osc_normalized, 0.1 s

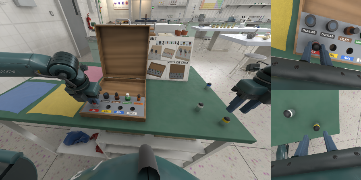R 365 -355 907, 0 -1 -100, 2 -100 1, 40. L 383 229 869, 26 1 -97, -1 -100 -1, 22. Base. Head 6 40. Camera 114 8 1182, 76 8 -64, 10 -100 0

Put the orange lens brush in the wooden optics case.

[0.000, 0.000, 0.000, 0.000, 0.000, 0.000, 0.27, 0.000, 0.000, -0.014, 0.000, 0.000, 0.000, 0.70, 0.000, 0.000, 0.000, 0.000, 0.000]
